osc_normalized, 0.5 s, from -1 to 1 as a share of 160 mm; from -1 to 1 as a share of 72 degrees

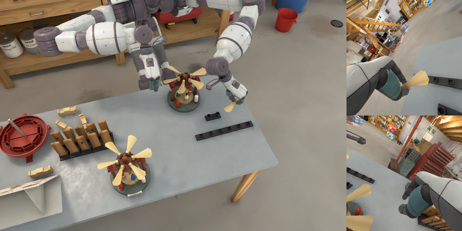R 655 -205 272, 4 -1 -100, 96 -27 4, 7, tips 21 39 154, 23 78 155, 9 54 93. L 840 176 164, -9 21 -97, -80 -59 -5, 0, tips 21 -46 153, 26 -72 155, 9 -55 79. Base. Camera 1475 -479 1299, -50 23 -83, 42 91 0

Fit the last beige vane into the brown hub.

[0.000, 0.000, 0.000, 0.000, 0.000, 0.000, 0.89, 0.000, 0.000, 0.000, 0.000, 0.000, 0.000, 0.000, 0.000, 0.000, -0.364, -0.241, 0.364, -0.005, -0.002, -0.481, 1.00, 0.000, 0.000, 0.000, 0.000, 0.000, 0.000, 0.000, 0.000, 0.000, 0.000, 0.000, 0.000]
